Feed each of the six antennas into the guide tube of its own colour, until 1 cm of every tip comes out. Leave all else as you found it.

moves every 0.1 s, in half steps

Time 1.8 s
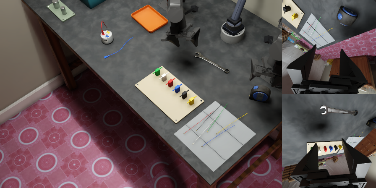C554 R523760491514590459588470464075 L578748430471593478595526483075

hold
R498500498500498500500 L498502498500502500500
R495500495500494502500 L493506494498504500500
R491498486498488502500 L484514489496510499500
R484498478497480504500 L475522481492518498500
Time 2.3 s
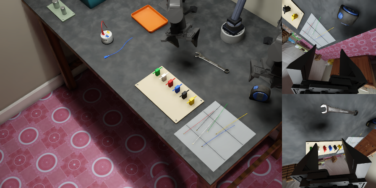C554 R522760489515590459590470467075 L577749429471593478595525480075

R478498469495472505500 L465530472490524500500
R471500463493464507500 L456538466488530500460
R466502458490460508500 L452544464486534499460
R462502457490460508500 L450546463486536497460
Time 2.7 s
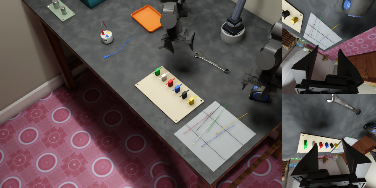C554 R517760483520589458596473488075 L569755424467591477589523461051

R460502455490460508500 L451546461486538497460
R456502454488460508500 L451546459484538497467
R454504454486460507500 L451546459484536499500
R450508455486460509500 L449548459486536499500
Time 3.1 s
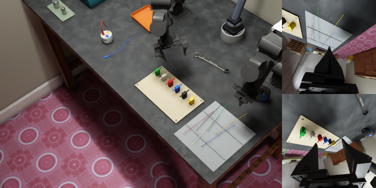C554 R509760474526587458597479515075 L560764417463590477577517439000

R448510455486460509500 L453548462486536499500
R450510455484460509500 L456552464486538497509
R452510455484462509500 L459552469488532498500
R452512455482462509500 L464554474490524500500
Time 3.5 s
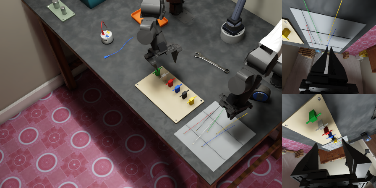C554 R500762466531584456590488541075 L552773410459589479561510422008

R456512458482466509500 L471546480494514501500
R461510463484470507500 L480534486
R469508471489478506500 L487520491
R478508479491484504500 L495510497500502500500
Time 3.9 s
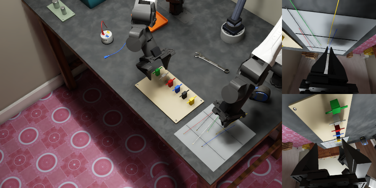C554 R492764458536581454581497559075 L548780407457588479557508418008

R488506489495490503500
L498502500
hold
hold
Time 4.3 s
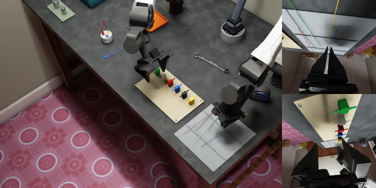C554 R490764457537581454578500562075 L548780407457588479556508418008

hold
L497504495
L494508491
L487514485500502500500
L482520480
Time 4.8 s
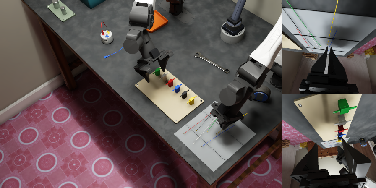C554 R490764457537581454578500562075 L547781405457588479556508418008

L482526480
L485528483
L492524488
L495516493
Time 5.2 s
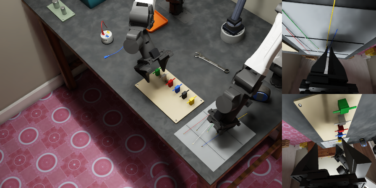C554 R490764457537581454578500562075 L544786402458588480556508417008

hold
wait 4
L499506496500502500497
hold
hold
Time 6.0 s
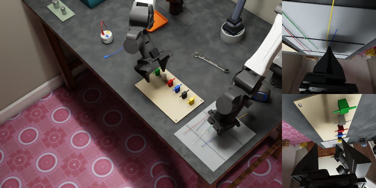C554 R490764457537581454578500562075 L544786402457588480555508417001

hold
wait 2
L498498498
L496484497
L490462500500500500500
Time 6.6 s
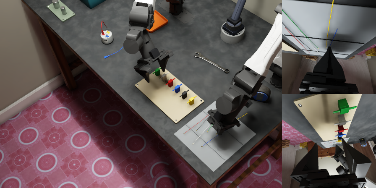C554 R490764457537581454578500562075 L544785402458588480555508417001

L476440505502498502500
L451432519504494501500
L428434530508492502500
L410454541510492502500
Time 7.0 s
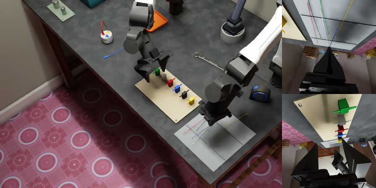C554 R490764457537581454578500562075 L533773406457588482558512419001

L402480547510492502500
L396498550510490500500
L388504550510490502500
L384504550510490502500
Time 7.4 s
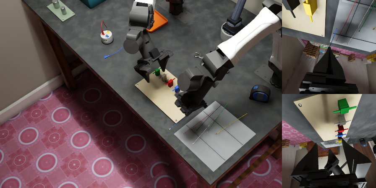C554 R490764457537581454578500562075 L514772415457589485562517424001

L384504548510490502500
L386504548510490502500
L394510550510492502500
L409526545
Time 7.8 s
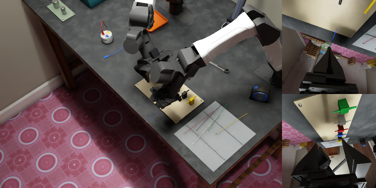C554 R490764457537581454578500562075 L493773424456589488566523429001

L431542537
L462544535
L489536534500498500500
L507522528
